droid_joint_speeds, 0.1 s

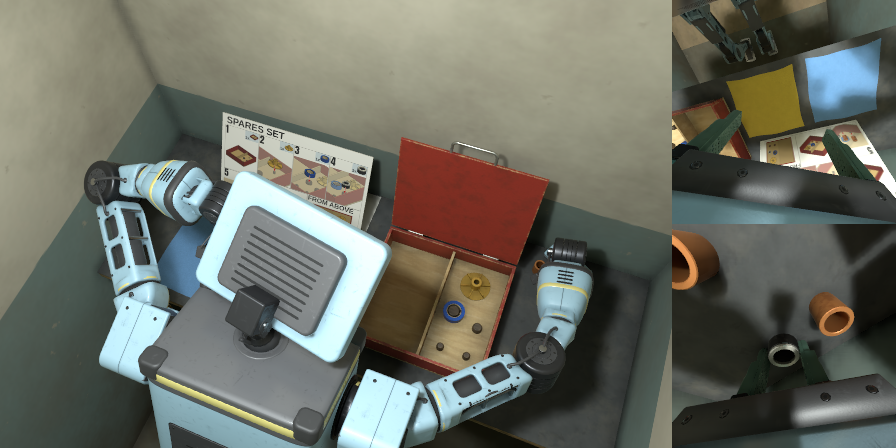R joints 100 50 -91 53 -100 61 -143, 637 -532 19, 26 -14 -96, 50 86 1, 38. L joints 129 44 -68 133 121 -104 67, 298 169 313, 0 -1 -100, 48 88 -1, 110. Torso joints 435. Base. Camera -157 -348 1591, 40 24 -88, 38 -92 -8

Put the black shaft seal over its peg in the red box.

[0.02, 0.01, 0.00, 0.02, 0.00, 0.02, 0.01, 0.74, 0.00, 0.00, 0.00, 0.00, 0.00, 0.00, 0.00, 0.00, 0.000, 0.000, 0.000, 0.00]
